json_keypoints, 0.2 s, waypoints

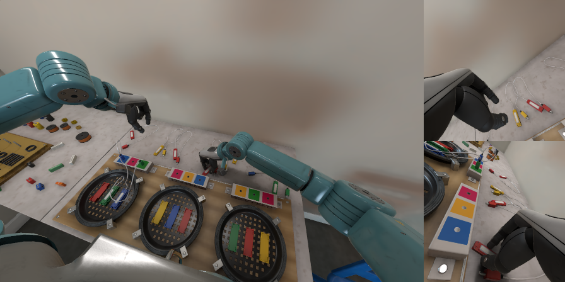R 459 128 3, -13 6 -99, 42 91 0, 8, tips 15 26 125, 17 55 126, 6 44 74. L 438 330 214, 0 0 -100, -100 -9 0, 13, tips 15 -27 124, 15 -67 126, 7 -43 74. Base. Head 16 48. Camera 162 22 523, 64 18 -74, 27 -96 0
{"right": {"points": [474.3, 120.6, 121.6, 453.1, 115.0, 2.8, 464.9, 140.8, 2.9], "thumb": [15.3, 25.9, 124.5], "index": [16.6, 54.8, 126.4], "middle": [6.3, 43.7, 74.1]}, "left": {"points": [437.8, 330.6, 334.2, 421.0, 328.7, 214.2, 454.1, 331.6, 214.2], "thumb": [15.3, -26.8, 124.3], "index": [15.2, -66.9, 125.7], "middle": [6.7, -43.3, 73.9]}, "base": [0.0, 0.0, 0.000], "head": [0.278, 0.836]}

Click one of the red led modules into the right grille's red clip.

{"right": {"points": [473.9, 119.8, 131.6, 454.1, 117.5, 12.8, 462.4, 135.7, 12.8], "thumb": [16.3, 38.9, 121.5], "index": [18.6, 43.8, 121.4], "middle": [6.3, 43.7, 71.2]}, "left": {"points": [437.9, 330.7, 334.2, 421.1, 328.7, 214.2, 454.3, 331.7, 214.1], "thumb": [15.1, -26.8, 124.3], "index": [15.9, -66.9, 125.9], "middle": [6.7, -43.4, 74.1]}, "head": [0.275, 0.837]}
